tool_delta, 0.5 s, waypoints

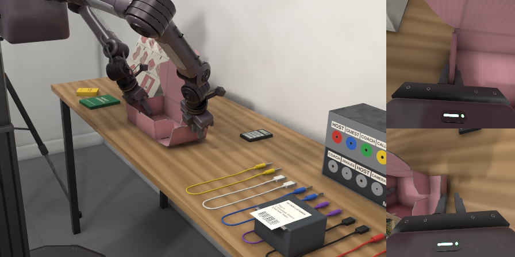R 22 587 1454, 5 85 52, 60 39 -70, 18. L -164 618 1746, 48 83 30, 53 0 -85, 9. Base. Camera 1446, 0 37 93, 100 -1 0

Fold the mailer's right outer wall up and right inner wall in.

R513423489471520494550 L496500506501504500492 B500500500
